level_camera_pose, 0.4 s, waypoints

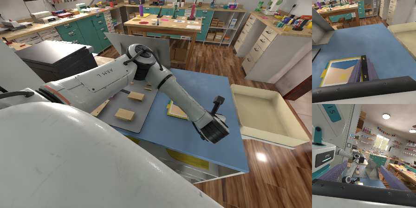R 386 21 92, -82 7 57, 55 -16 82, 128. L 231 442 337, 23 61 76, 96 -1 -29, 21. Base. Head 34 50. Camera 471, 0 76 65, 100 0 0
R597505273418507557555484582128 L558610334523561576596499471021 B500500500 E500500

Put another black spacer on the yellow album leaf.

R596505273 L558611334523561576596499471015
